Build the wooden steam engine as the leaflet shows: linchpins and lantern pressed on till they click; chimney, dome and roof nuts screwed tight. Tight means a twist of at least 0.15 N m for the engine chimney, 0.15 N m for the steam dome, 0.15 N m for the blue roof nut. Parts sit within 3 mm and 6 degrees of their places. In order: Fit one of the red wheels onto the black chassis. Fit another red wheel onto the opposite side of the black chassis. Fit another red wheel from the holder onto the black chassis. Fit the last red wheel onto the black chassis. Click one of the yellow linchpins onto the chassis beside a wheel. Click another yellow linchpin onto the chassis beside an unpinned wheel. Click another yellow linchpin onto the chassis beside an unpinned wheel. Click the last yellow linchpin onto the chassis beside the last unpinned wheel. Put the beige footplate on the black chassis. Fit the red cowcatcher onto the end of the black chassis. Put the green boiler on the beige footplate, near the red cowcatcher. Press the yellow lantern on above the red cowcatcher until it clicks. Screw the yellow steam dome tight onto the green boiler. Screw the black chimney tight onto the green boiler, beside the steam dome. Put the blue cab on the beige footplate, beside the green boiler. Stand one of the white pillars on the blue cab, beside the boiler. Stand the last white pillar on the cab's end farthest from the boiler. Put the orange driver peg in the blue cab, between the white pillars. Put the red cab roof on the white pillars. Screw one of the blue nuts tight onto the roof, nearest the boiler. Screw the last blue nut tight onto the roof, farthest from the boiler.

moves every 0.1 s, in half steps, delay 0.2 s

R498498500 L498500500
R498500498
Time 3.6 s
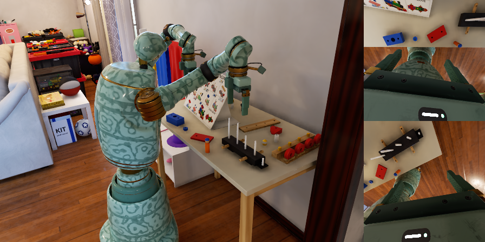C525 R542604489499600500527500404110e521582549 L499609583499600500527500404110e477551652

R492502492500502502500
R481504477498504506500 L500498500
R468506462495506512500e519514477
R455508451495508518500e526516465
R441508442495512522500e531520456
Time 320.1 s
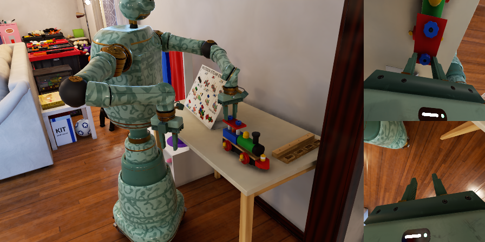C525 R477636476501600500592499462039e411564449 L544642548500600500413500451036e528571618

L498498501498390501500e502474495
L498500501498398501500
L500498500500438500500
L500498500500480500464
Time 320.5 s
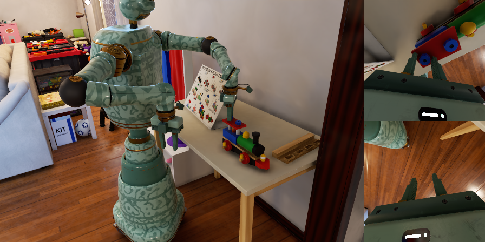C525 R477636476501600500592499462039e411564449 L544642548499600500478500402036e528567617

hold
hold
hold
hold
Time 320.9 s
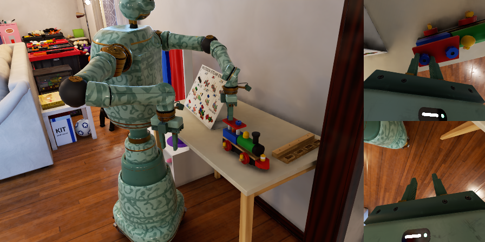C525 R477636476501600500592499462039e411564449 L544642548499600500496500400025e528565616

hold
L498500501500548500500
L500500500500596500500
L500500500500610500500
L500502500500610500500
L500502500500612500500
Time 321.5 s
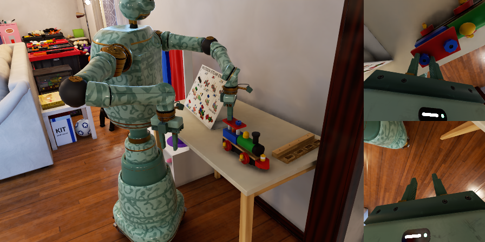C525 R477636476501600500592499462039e411564449 L544642548499600500461500408025e528567617

L500502500500612500500
L500502500500612500500
L500502500500612500500e498514501
L500502500500612500500
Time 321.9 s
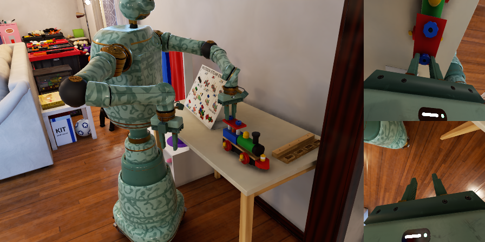C525 R477636476501600500592499462039e411564449 L544642548499600500405499470025e528572618

L498502501500612500500
L498502501500612500500
L500502500500612500500
L498502501500612500500
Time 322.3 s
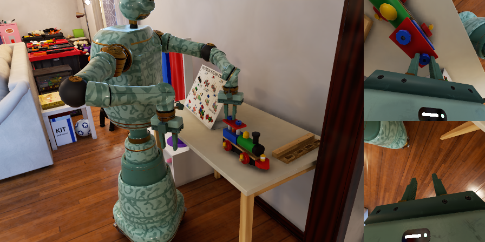C525 R477636476501600500592499462039e411564449 L544642548499600500415499553025e528576618

L498502501500612500500
L498502501500612500500
L498502501500608500500
L498508501500588500500
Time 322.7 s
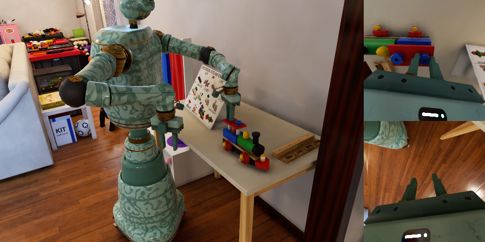C525 R477636476501600500592499462039e411564449 L544642548499600500485500599025e527580619

L498512501500566500500e496508497
L498512501500556500500
L498512501501554502500
L498512501501554502500
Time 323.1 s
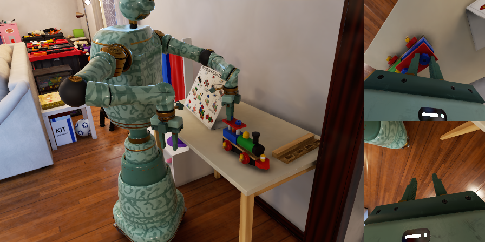C525 R477635477501600500592499462039e411564449 L544642548499600500550501586025e526582618

L498512501500550500500
L498512501500532500500
hold
hold
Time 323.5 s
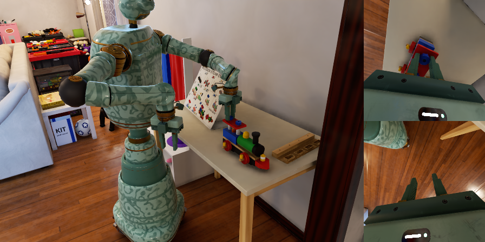C525 R477636477501600500592499462039e411564449 L544642548499600500580501560025e525584618

hold
hold
L497506499500500500513
L497500499
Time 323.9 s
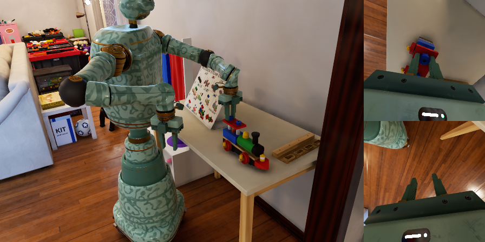C525 R477636477501600500592499462039e411564449 L544642548499600500583501556025e525584618

L499496498
L500494500500500500500
hold
hold
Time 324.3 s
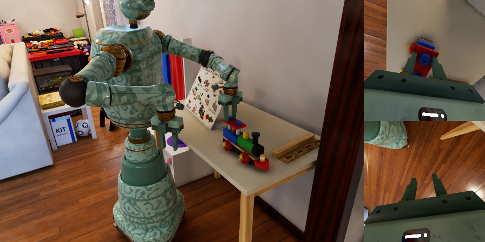C525 R477636476501600500592499462039e411564449 L544643548499600500583501556038e525584618

hold
L497474504
L497446511500500500522
L493430538
L488426566
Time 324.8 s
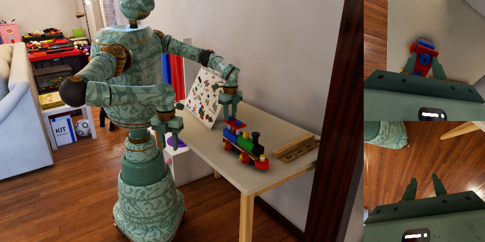C525 R477636476501600500592499462039e411564449 L544640548499600500583501556038e526582619

L486424583
L483426587
L481428583
L485432577
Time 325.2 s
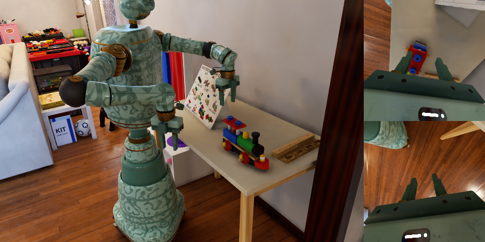C525 R477636477501600500592499462039e411564449 L542624560500600499583501556060e531574633

L488446561
L491466542
L495482521
hold
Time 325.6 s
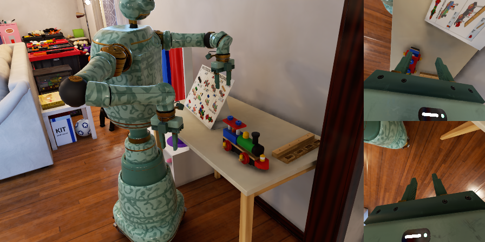C525 R477636477501600500592499462039e411564449 L539610577500600499583500556060e533564649

hold
hold
hold
hold
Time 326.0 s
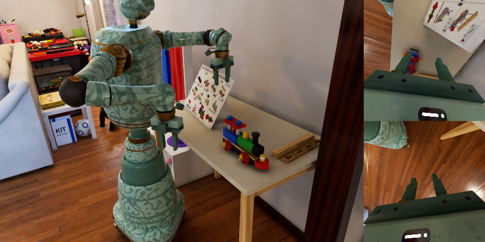C525 R477636476501600500592499462039e411564449 L539608579499600500583501556060e533562651

L498500501
hold
hold
hold
